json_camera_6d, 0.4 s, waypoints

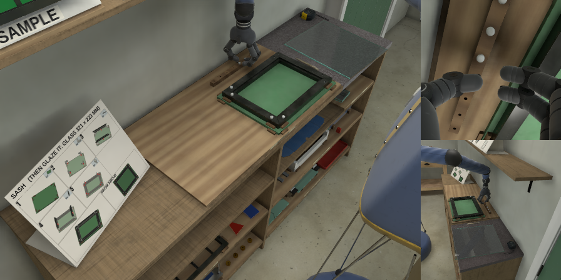R 135 -340 1783, 1 69 72, 91 30 -29, 21, tips 0 -22 159, 15 21 160, -15 21 160. Base. Camera 1124, 0 -69 -73
{"arm": {"position": [0.135, -0.340, 1.783], "rotation": [0.417, -0.656, 0.629, 0.909, 0.295, -0.294], "gripper": 0.021, "thumb": [0.000, -0.022, 0.159], "index": [0.015, 0.021, 0.160], "middle": [-0.015, 0.021, 0.160]}, "base": [0.000, 0.000, 0.000]}

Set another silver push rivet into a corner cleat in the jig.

{"arm": {"position": [0.126, -0.338, 1.813], "rotation": [0.385, -0.674, 0.631, 0.923, 0.282, -0.262], "gripper": 0.021, "thumb": [0.000, -0.023, 0.159], "index": [0.015, 0.022, 0.160], "middle": [-0.015, 0.021, 0.160]}, "base": [0.000, 0.000, 0.000]}
